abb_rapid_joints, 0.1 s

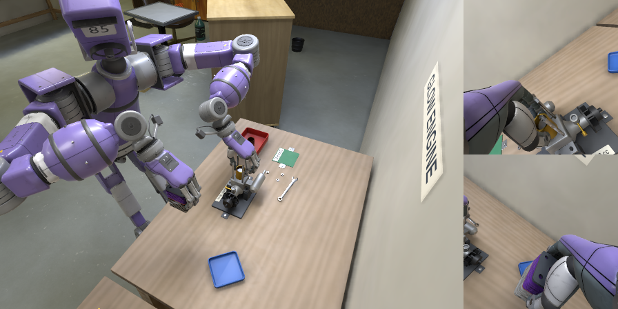R joints 118 54 -80 125 66 -81 61, 484 -136 227, 0 0 -100, 98 17 0, 50, tips 16 13 124, 21 79 125, 4 79 126, -12 79 122. L joints 125 41 -110 124 52 -79 100, 489 110 123, 0 0 -100, -98 -17 0, 30, tips 14 -29 124, 22 -69 127, 4 -80 125, -12 -80 122. Torso joints 441. Base. Camera 876 -426 796, -46 58 -68, 79 61 -1
T_ROB_R: MoveAbsJ [117.6,54.1,-79.6,125.0,66.1,-81.4,61.4], vmax, fine, tool0;
T_ROB_R: g_MoveTo 50.4;
T_ROB_R: Set_thumb [15.5,13.4,124.3];
T_ROB_R: Set_index [21.0,78.5,125.4];
T_ROB_R: Set_middle [4.2,79.1,125.8];
T_ROB_R: Set_ring [-12.2,79.1,122.0];
T_ROB_L: MoveAbsJ [125.4,41.2,-109.6,123.6,52.1,-78.8,100.0], vmax, fine, tool0;
T_ROB_L: g_MoveTo 29.8;
T_ROB_L: Set_thumb [14.0,-29.4,123.8];
T_ROB_L: Set_index [22.1,-68.8,126.9];
T_ROB_L: Set_middle [4.0,-79.6,125.3];
T_ROB_L: Set_ring [-12.0,-80.4,121.6];
Set_torso [441.2];
Set_base [0.0,0.0,0.0];

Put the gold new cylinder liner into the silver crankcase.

T_ROB_R: MoveAbsJ [117.7,54.1,-79.5,125.0,66.2,-81.5,61.4], vmax, fine, tool0;
T_ROB_R: g_MoveTo 35.4;
T_ROB_R: Set_thumb [15.9,40.3,118.4];
T_ROB_R: Set_index [20.1,63.2,122.2];
T_ROB_R: Set_middle [4.7,72.1,124.1];
T_ROB_R: Set_ring [-12.0,75.4,121.5];
T_ROB_L: MoveAbsJ [125.0,41.1,-109.8,123.5,51.7,-78.6,100.2], vmax, fine, tool0;
T_ROB_L: g_MoveTo 15.3;
T_ROB_L: Set_thumb [16.7,-41.2,120.6];
T_ROB_L: Set_index [21.1,-57.9,124.4];
T_ROB_L: Set_middle [4.0,-80.1,125.2];
T_ROB_L: Set_ring [-12.0,-81.1,121.6];
Set_base [0.0,0.2,0.0];
